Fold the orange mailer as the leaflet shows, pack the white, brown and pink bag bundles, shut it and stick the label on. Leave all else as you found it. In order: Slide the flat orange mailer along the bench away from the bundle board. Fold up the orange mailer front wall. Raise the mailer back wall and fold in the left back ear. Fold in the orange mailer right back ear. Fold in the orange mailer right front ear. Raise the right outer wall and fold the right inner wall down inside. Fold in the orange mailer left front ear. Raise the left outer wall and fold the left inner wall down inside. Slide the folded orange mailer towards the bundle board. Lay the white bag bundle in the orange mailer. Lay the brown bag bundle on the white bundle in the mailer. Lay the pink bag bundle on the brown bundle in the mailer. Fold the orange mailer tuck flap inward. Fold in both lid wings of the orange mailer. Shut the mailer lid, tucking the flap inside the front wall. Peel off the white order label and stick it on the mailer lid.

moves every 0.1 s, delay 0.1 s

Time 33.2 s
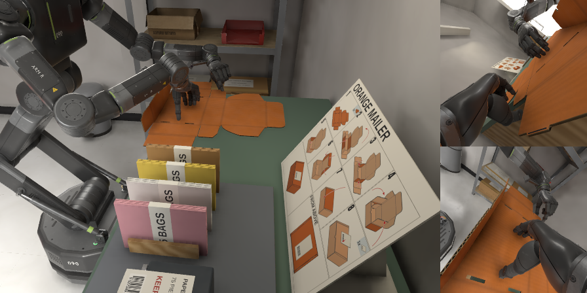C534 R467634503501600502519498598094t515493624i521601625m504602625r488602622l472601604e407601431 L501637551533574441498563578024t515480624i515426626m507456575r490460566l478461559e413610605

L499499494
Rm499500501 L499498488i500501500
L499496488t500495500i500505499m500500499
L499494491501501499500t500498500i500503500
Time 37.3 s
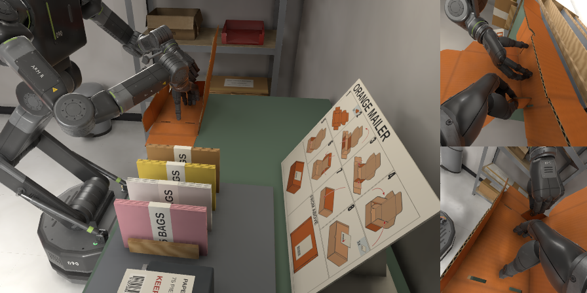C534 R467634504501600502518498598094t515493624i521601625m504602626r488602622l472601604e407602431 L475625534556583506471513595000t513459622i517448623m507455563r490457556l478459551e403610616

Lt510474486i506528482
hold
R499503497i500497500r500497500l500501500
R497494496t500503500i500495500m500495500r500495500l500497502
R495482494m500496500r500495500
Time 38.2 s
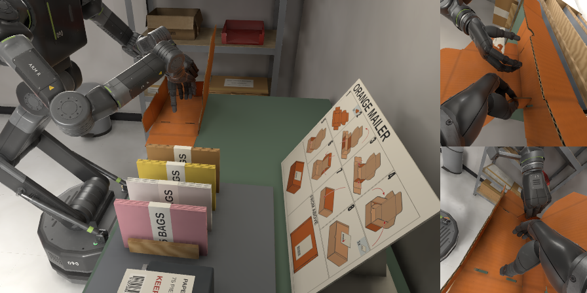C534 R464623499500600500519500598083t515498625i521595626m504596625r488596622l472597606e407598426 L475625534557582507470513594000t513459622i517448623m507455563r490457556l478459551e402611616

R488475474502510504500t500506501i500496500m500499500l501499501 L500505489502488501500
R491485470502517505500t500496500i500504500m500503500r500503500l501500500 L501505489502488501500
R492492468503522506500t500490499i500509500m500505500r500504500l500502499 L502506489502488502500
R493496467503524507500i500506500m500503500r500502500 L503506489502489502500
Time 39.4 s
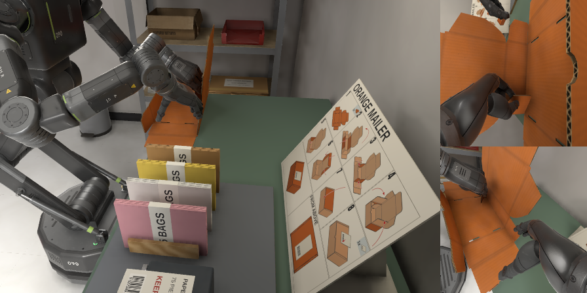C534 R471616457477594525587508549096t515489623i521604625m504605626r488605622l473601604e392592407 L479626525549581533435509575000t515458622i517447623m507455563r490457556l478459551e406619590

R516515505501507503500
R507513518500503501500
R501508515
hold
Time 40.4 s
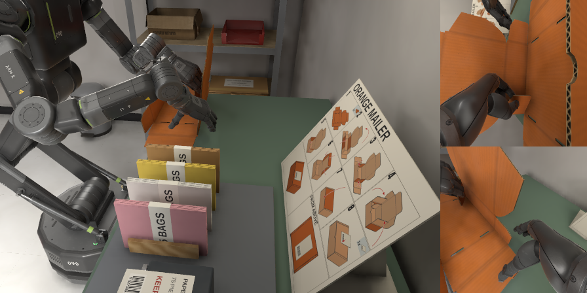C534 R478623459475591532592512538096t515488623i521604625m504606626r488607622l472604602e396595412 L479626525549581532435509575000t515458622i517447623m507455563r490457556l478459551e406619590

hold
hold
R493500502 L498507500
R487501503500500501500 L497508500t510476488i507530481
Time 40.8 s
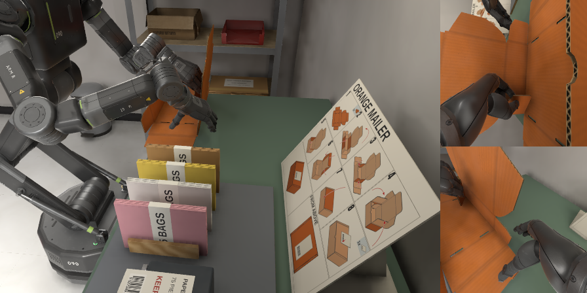C534 R478623459475591532592512538096t515488623i521604625m504606626r488607622l472604602e397595412 L479626525549581532435509575000t515458622i517447623m507455563r490457556l478459551e406619590

R482500504501505503500 L496508501
R479497506503510505500
R478496507504512506500
R479496508505512507500
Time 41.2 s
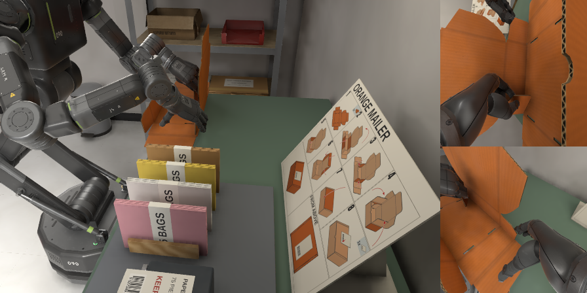C534 R470623461474589537594516529096t515488623i521604625m504606626r488607622l472604602e391596409 L479626525549581532435509576000t516459622i517447623m507455563r490457556l478459551e405620590

R481495512505511507500
R482495515505511506500i501502499
R483496517505511506500
R485497518505511506500i501503499
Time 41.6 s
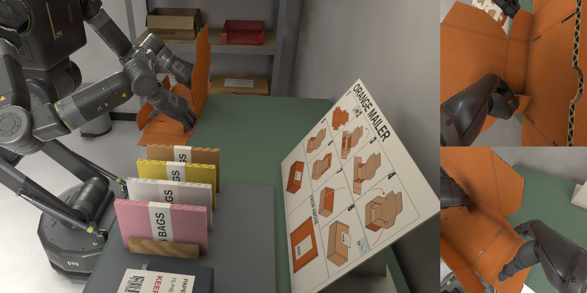C534 R462621466473583548596523514096t515488623i520604625m504606626r488607622l472604602e384598406 L478626525549581532435509576000t516459622i517447623m507455563r490457556l478459551e405620590

R488497520505511505500
R490497522505510504500
R492497523505510503500
R494499523506511503500
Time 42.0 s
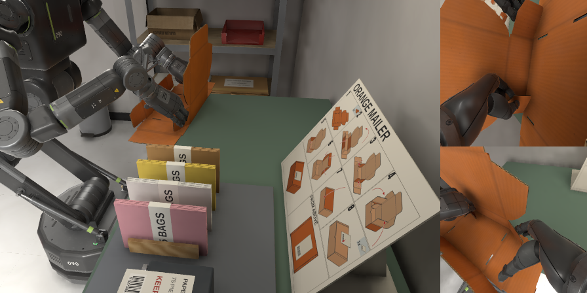C534 R457620475477578559596529500096t515488623i521608623m504606626r488607622l472604602e381601407 L478626525549581532435509576000t516459622i517447623m507455563r490457556l478459551e405620590

R496499524507512502500i501499500e497510507
R498500524507512501500
R502501524507512499500i502498501
R505501524507512498500
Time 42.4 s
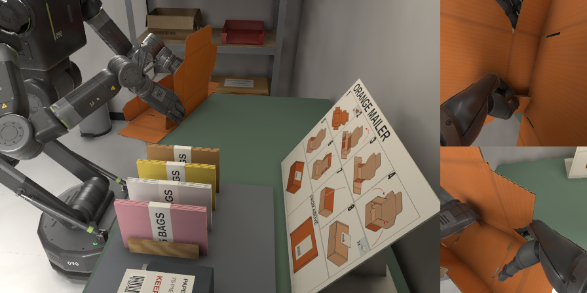C534 R456620484487571570594532485096t515488623i521604625m504606626r488607622l472604602e379605410 L478626525549581532435509576000t515459622i517447623m507455562r490457556l478459551e405620590

R507502523506511498500i501502499
R509503522505510497500
R511503519503508497500 Li507530480
R512503517502507497500i499503499
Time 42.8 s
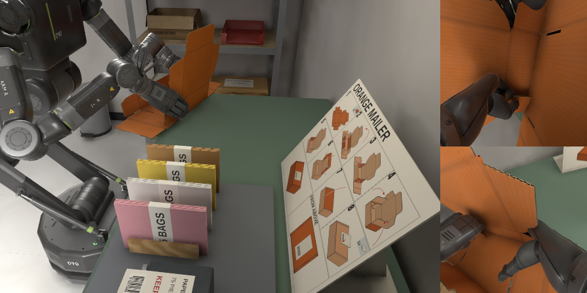C534 R460620493503563577591530471096t515488623i522603625m504606626r488606622l472604602e377613418 L479626525550580532435510575000t515459622i517447623m507455562r490457556l478459551e405620590

R512503516501506497500
R511503515501505498500
R508503511500503499500i500501500
R503501505499499500500
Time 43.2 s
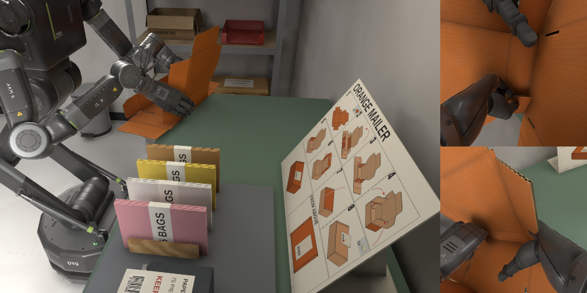C534 R464621497513560579589528464096t515488623i521606624m504606626r488606622l472604602e378617425 L479626525550580532435510575000t515459622i517448623m507455562r490457556l478459551e406620591

R495498495496494502500
R488496485494489504500
R485495479493487505500
R486495476493486505500
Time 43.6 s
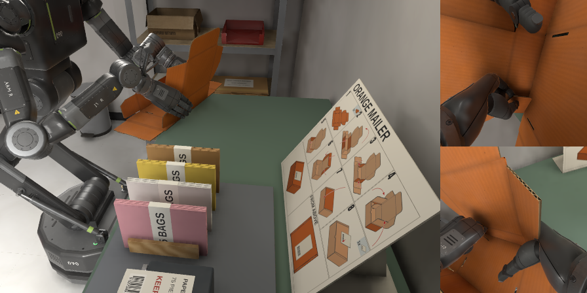C534 R461621494503564577591530472096t515488623i521606624m504606626r488606622l472604602e378615421 L479626525549581532435509576000t515459622i517448623m507455562r490457556l478459551e405620590

R490496475492485504500 Lt511477489
R493497474491485503500
R498498474491485501500
R502499473492485499500
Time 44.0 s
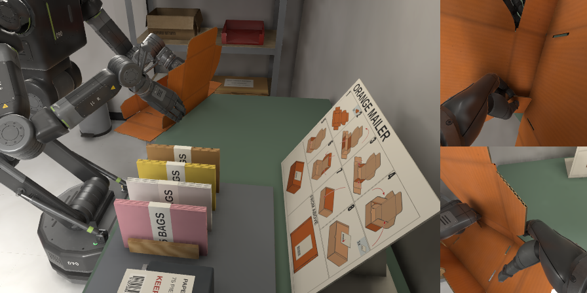C534 R456620483484572567594532488096t515488623i521606624m504606626r488606622l472604602e379606411 L479626525549581532435509576000t515459622i517448623m507455562r490457556l478459551e405620590

R505501473493485498500
R507501476494487497500
R506500486496492497500
R502500496
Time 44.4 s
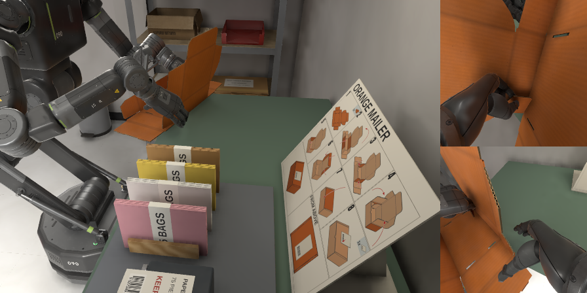C534 R458620471474579556596528505096t515488623i521606624m504606626r488606622l472604602e381599406 L479626525549581532435509576000t515459622i517448623m507455562r490457556l478459551e405620590

hold
hold
R494489490t500506502i500494502m500498500r500497500l500498501
R489480481501502500500t500511501i500489501m500493499r500492500l500494503
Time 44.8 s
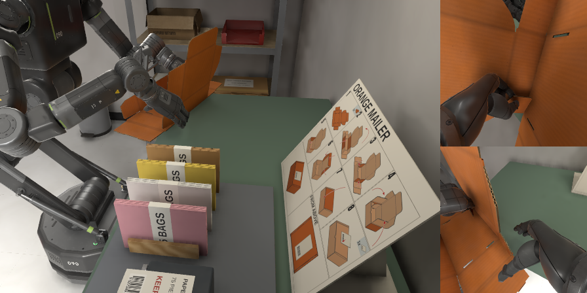C534 R458620471474579555596527506096t515488623i521606624m504606626r488606622l472604603e381599405 L479626525549581532435509576000t515459622i517448623m507455562r490457556l478459551e405620590

R489477482504507498500t500512501i500488501m500489500r500488500l500492504
R492479490507511497500t500510499i500490499m500488500r500488500
R496480497510516495500t500502500i500501500m500498500r500494500l500495502
R499482503513521494500t500514500i500494500m500495500r500494500l500493503
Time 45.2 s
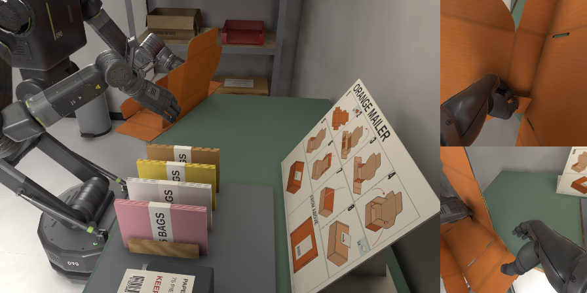C534 R454610464485576563597524495074t515503624i521591625m504593625r488592622l472596607e373594399 L479626525549581532435509576000t515459622i517448623m507455562r490457556l478459551e405620590

R499483506514523494500t500505500i500496500m500496500l500493502
R500483507514523494500t500504500i500495500m500493500r500495500l501492501
R501483508514523493500t500501500i500496500m500495500r500495500
R501484509514523493500t500503500m500493500r500495500l500495500
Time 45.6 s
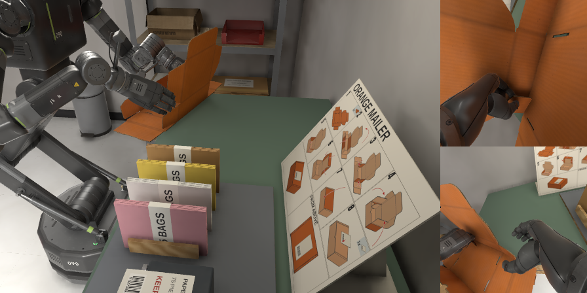C534 R455603467516561578592518467064t515509625i521587626m504588625r488587622l473586609e363597399 L479626525549581532435509576000t515459622i517448623m507455562r490457556l478459551e405620590

R502487510513521494500i500496500r500495500
R504490512511518495500t500503500i500494500m500493500r500495500l500495500
R507495515509513497500t500504500i500496500r500495500l500495500
R509500517506509498500t500506500i500494500m500493500r500493500l500495500
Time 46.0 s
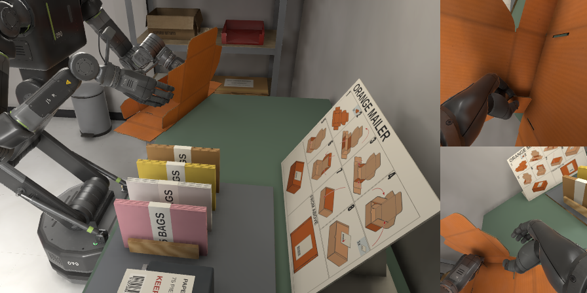C534 R457597471544544579581519444053t515513625i521581626m504580625r488580622l473580609e358610409 L479626525549581532435509576000t515459622i517448623m507455562r490457556l478459551e405620590

R512505519t500510500i500495500l500494500
R512508519t500504500i500495500m500495500r500495500l500495500
R508506512500500500500t500504500i500494500m500495500r500496500
R503502505t500504499i500496499m500498499
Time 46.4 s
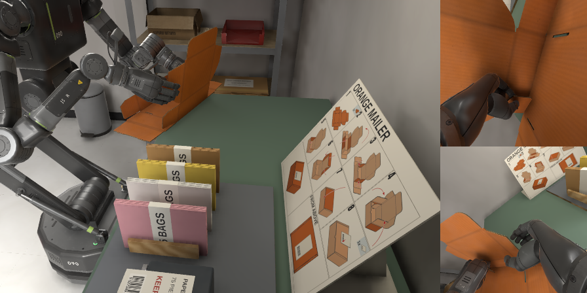C534 R462599479548541578578520441039t515520625i521575626m504574625r488574622l472573609e363618420 L479626525549581532435509576000t515459622i517448623m507455562r490457556l478459551e405620590

Rt501515497i500492498m500496499
Rt500501500i500499500m500499500
R500500500t500505499i500496500m500498500r500494500l500495500
R501500498500499499500t499499501i500499501m500497501r500495500
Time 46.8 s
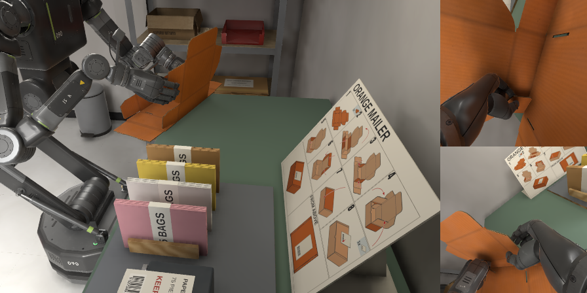C534 R462599479549540577578520441025t516529623i521568625m504570625r488571622l472573609e364619421 L479626525549581532435509576000t515459622i517448623m507455562r490457556l478459551e405620590

R503500496500498499500i500496501m500496501r500495500l500495500
Rt500501501i500496500m500496500r500495500l500495500
R501500499t500503501i500494500m500494500r500495500l500495500
Ri500494500m500494500r500495500l500495500
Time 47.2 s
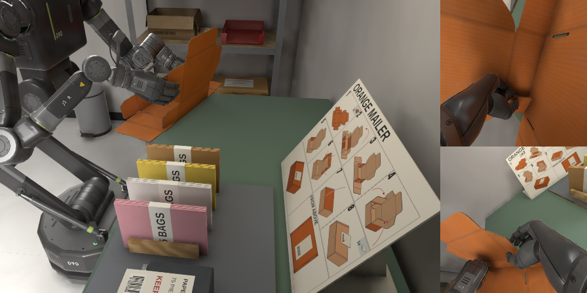C534 R463599478548540578579520442021t515529624i521564625m504566625r488564622l472565609e363618420 L479626525549581532435509576000t515459622i517448623m507455562r490457556l478459551e405620590

R501501501500498500500t500504500i500495500m500495500r500495500l500495500
R503501500501492499500t500506500i500494500m500494500r500495500l500495500
R505500498502486499500t500506500i500494500m500494500r500495500l500495500
R506500495503482499500t500505500i500494500m500494500r500495500l501495500
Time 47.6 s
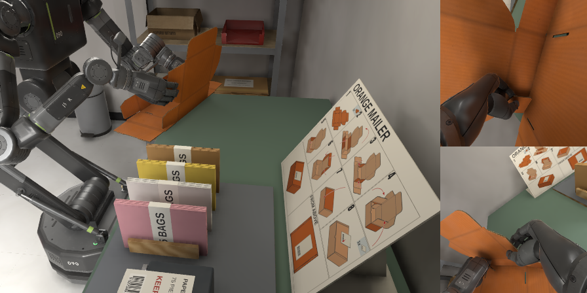C534 R463600478541539582584519449008t515535625i521557626m504558626r488557622l472559609e363616417 L479626525549581532435509576000t515459622i517448623m507455562r490457556l478459551e405620590

R506500496504482498500t500506500i500494500m500494500r500495500l501495500
R506501496504482498500t500506498i500496498m500499499r500494500l500494500
R507501497503482499500t501516494i499491496m500498498
R508501497503482499500t503525488i499485493m501495496
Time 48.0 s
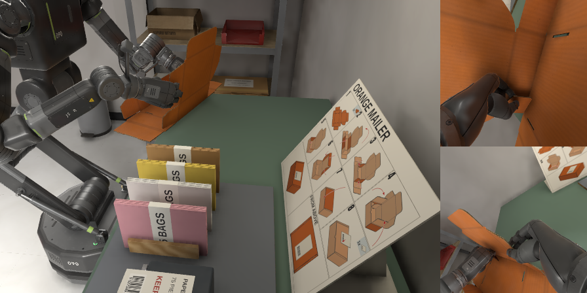C534 R465600477518534592595519474001t515538625i521555626m504554625r488551622l472552609e365606406 L479626525549581532435509576000t515459622i517448623m507455562r490457556l478459551e405620590

R508501497503482498500t503527487i499483492m501493496r500496498
R507500498503482498500t503526488i498482492r501495497
R507499499504481498500m500494497l500499500
R508499500504482498500
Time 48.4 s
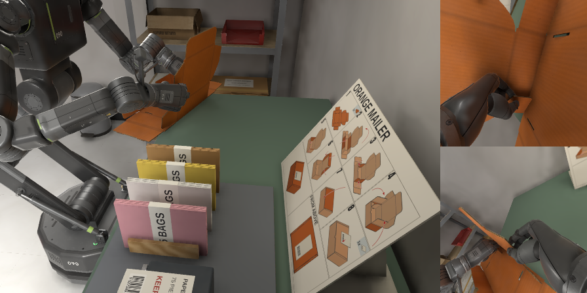C534 R467601475493529595598518501000t516540624i523554626m504552624r488550622l472551609e372602405 L478626525550581532435509576000t515459622i517448623m507455562r490457556l478459551e405620590

R508499500503482499500
R508500501503481499500
R508500501503481498500
R509500501503481498500
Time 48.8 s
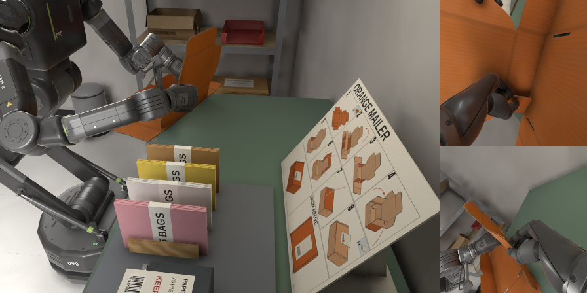C534 R470601475468525592595514529000t516540624i521554626m504552624r488550621l472550609e385604412 L478626525549581532435509576000t515459622i517448623m507455562r490457556l478459551e405620590

R508500502503483499500
R504499501502490500500
R501498501500496500500
R499498501
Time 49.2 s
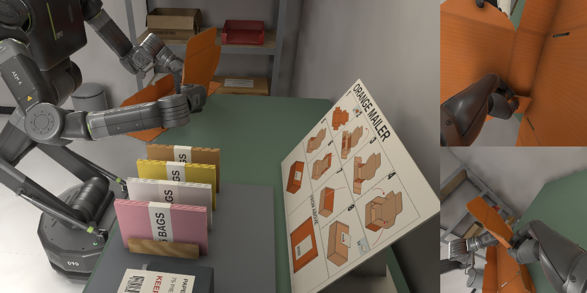C534 R472602475452522585588511547000t516540624i521554626m504553624r488549621l472550609e397601419 L479626525549581532435510576000t515459622i517448623m507455562r490457556l478459551e405620590

R498498500500501500500
R496499499499507501500i498482492m501495498r500497498
R494499499497513502500
R493498499496516502500e470503481
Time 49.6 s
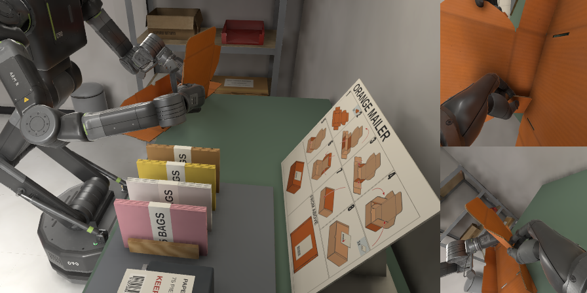C534 R472602475458523588591512541000t516540624i523554626m504553624r488550621l472550609e395602417 L479626525549581532435510576000t515459622i517448623m507455562r490457556l478459551e405620590

R493497500497517502500e469501480
R493497501498517502500
R493497501497517502500t501520492i495486494m500497499r501497499
R493497501497517501500t500507498i498496499m500499500r500499500
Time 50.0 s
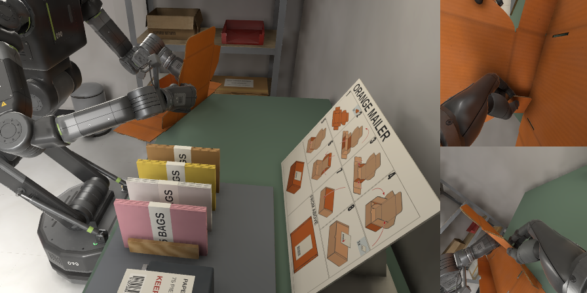C534 R470601475481527594597517515000t516539624i524553626m505552624r487550621l472550609e382603409 L478626525549581532435509576000t515459622i517448623m507455562r490457556l478459551e405620590

R494498501498516501500t500499500i501501500m500501500r500501500
R495498502498514502500t501499500i502501500l500502500
R496498502498512502500t501501500i501500500m500500499r500499499l500501500
R496499502498512501500i501500500r500500499l500501500
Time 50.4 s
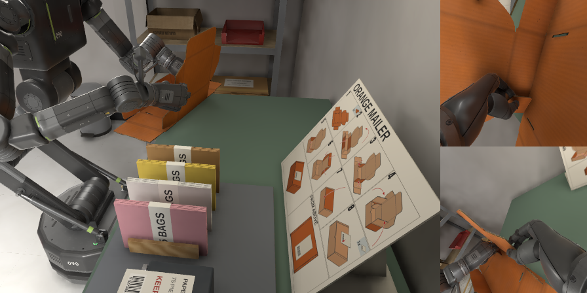C534 R468601475500530595598518494002t516537625i524554626m505553625r487551621l472550609e372600403 L478626525549581532435509576000t515459622i517448623m507455562r490457556l478459551e406620590

R496499502498512501500t501499499i501502499m500503500r500503500l500503500
R496499503498512501500t500492499i501511500m500509501r500514501l500511500
R497499502498511501500t499486499i499515499m500513501r500516500l500516500
R498499502499507501500t499491500i498510500r500512500l500511500
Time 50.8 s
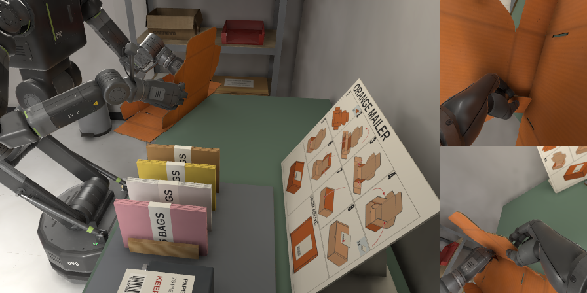C534 R467600475519533592595519474012t516533624i525561626m505559625r487560622l472558609e368599401 L478626525549581532435509576000t515459622i517448623m507455562r490457556l478459551e406620590

R500499501i497504500l500509500
Ri497500500m499502500l501505500
hold
hold
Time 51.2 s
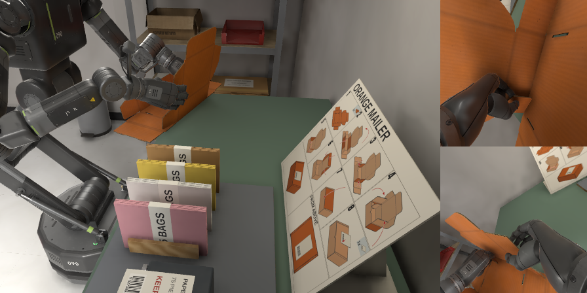C534 R466600475522534591593519470026t515526624i522568625m504567625r487568621l472569609e366600401 L478626525549581532435509576000t515459622i517448623m507455562r490457556l478459551e406620590

hold
hold
R501500502
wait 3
R495510499496503502500t499498500i500502500m500503500r500503500l500502500
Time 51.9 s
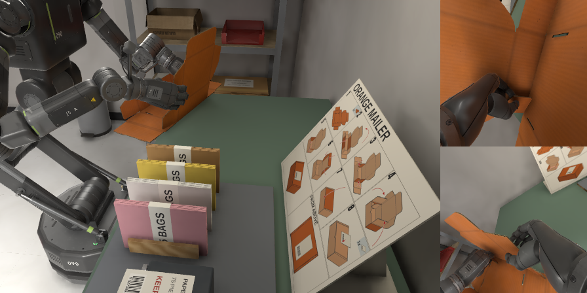C534 R467601476522534591593519470026t516526624i521568625m504567625r487568621l473570609e367600402 L478626525549581532435509576000t515459622i517448623m507455562r490457556l478459551e406620590

R491520497492505503500t499497500i500503500m500504500r500504500l500503500
R489524497491506504500t500496500i500504500l500504500
R490523499491506504500t500498500i500501500m500501500l500501500
R491522501492506503500
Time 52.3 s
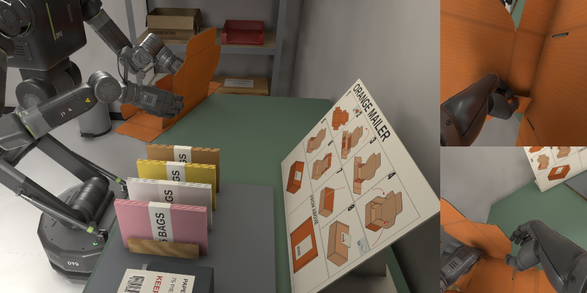C534 R463610474527545585590520461033t515523624i521571625m504571625r487571621l473574609e363602402 L478626525549581532435509576000t515459622i517448623m507455562r490457556l478459551e406620590

R492521502492506503500t500502500i500498500m500498500r500498500l500498500
R492520503492506503500t500505500m500499500
R493519504492505503500t500501500m500499500l500498500
R493520504492505503500t500503500i500498500m500499500r500498500l500498500
